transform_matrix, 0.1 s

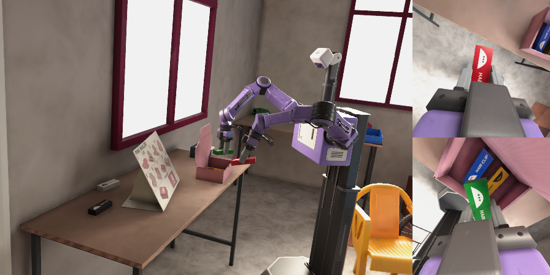R 497 -263 153, 0 0 -100, 37 -93 0, 40. L 495 86 214, 34 -12 -93, -33 -94 0, 39. Base. Camera 1059 1769 731, -21 -95 -23, -98 20 9
right matrix: 0.929 0.371 0.000 0.497 0.371 -0.929 -0.002 -0.263 0.000 0.002 -1.000 0.153; gripper: 0.040
left matrix: 0.881 -0.328 0.340 0.495 -0.307 -0.945 -0.116 0.086 0.359 -0.002 -0.933 0.214; gripper: 0.039
base: 0.000 0.000 0.000

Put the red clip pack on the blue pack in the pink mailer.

right matrix: 0.929 0.370 0.001 0.497 0.370 -0.929 -0.003 -0.263 0.000 0.003 -1.000 0.153; gripper: 0.038
left matrix: 0.881 -0.328 0.341 0.494 -0.307 -0.945 -0.116 0.087 0.360 -0.002 -0.933 0.214; gripper: 0.038
base: 0.000 0.000 -0.121
